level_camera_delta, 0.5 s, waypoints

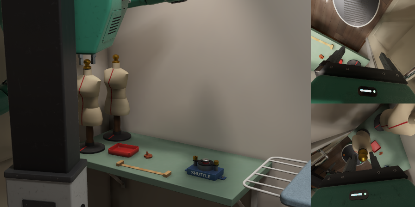R -264 300 1802, 1 100 -1, 85 0 53, 40. L -339 461 1568, 0 100 0, -99 0 17, 110. Base. Camera 659, 0 25 97, 100 -1 0

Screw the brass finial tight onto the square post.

R500500500500511500460 L501500500500500500500 B500500500
